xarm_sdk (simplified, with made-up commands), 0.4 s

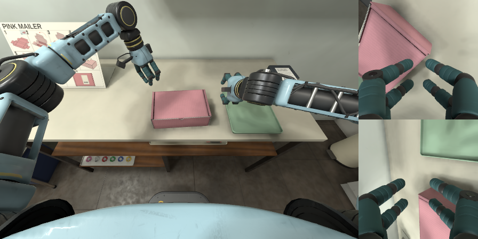R 517 -193 910, 73 0 -68, -68 -2 -73, 36, tips 18 -27 131, 19 25 130, -19 25 130, -19 -25 130. L 575 115 911, -8 -24 -97, 72 66 -22, 17, tips 19 18 130, 19 -15 130, -19 -15 129, -19 16 129. Base. Head 0 56. Camera 125 -1 1280, 55 0 -83, 0 -100 0
right.set_servo_cartesian([516.8, -193.2, 910.0, -133.2, -1.0, -89.2])
right.set_gripper_position(274)
right.move_thumb(18.3, -27.2, 130.8)
right.move_index(18.6, 25.0, 130.2)
right.move_middle(-18.6, 25.3, 130.3)
right.move_ring(-18.6, -25.2, 130.4)
left.set_servo_cartesian([574.5, 115.1, 911.2, -167.1, 7.0, 133.9])
left.set_gripper_position(132)
left.move_thumb(18.8, 18.2, 129.8)
left.move_index(18.6, -15.3, 129.6)
left.move_middle(-18.6, -15.1, 129.4)
left.move_ring(-18.6, 15.7, 129.5)
base.move(0.0, 0.0, 0.0)
head.move(-0.1, 56.2)

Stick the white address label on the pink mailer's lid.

right.set_servo_cartesian([544.3, -298.5, 904.9, -124.6, -1.6, -91.3])
right.set_gripper_position(118)
right.move_thumb(18.3, -20.3, 129.7)
right.move_index(18.6, 16.2, 128.6)
right.move_middle(-18.6, 15.9, 128.7)
right.move_ring(-18.6, -15.9, 128.8)
left.set_servo_cartesian([551.3, 102.8, 916.0, -179.3, 0.5, 105.5])
left.set_gripper_position(67)
left.move_thumb(18.8, 12.8, 128.5)
left.move_index(18.6, -8.1, 127.4)
left.move_middle(-18.6, -7.9, 127.2)
left.move_ring(-18.6, 8.2, 127.3)
base.move(-0.1, 0.2, 0.0)
